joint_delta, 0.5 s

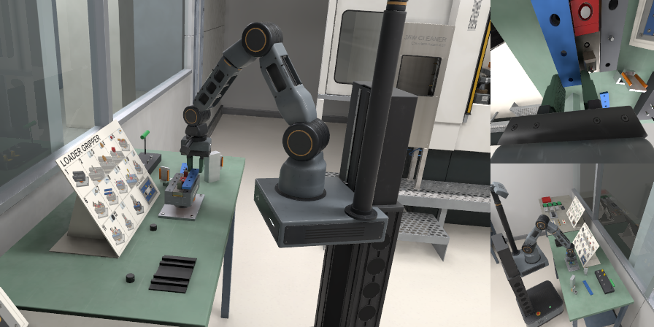R joints 40 25 121 0 34 -112, 356 -245 977, 0 0 -100, 96 -29 0, 28. Torso joints 591. Base. Camera 512 1152 1516, -22 -91 -34, -98 21 6

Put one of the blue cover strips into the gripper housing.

R501515501502484497488 B500500500
